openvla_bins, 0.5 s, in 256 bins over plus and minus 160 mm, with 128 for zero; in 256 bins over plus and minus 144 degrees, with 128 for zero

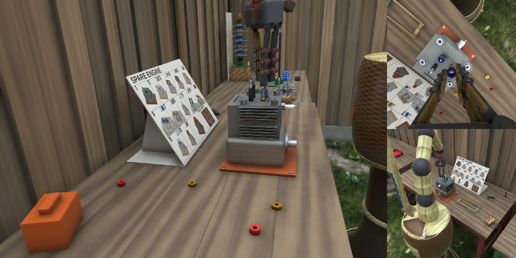R 187 -147 777, 8 94 33, 45 26 -85, 20. Base. Camera 381, -7 -94 -33

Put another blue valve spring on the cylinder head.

129 145 134 128 128 128 29 128 128 128
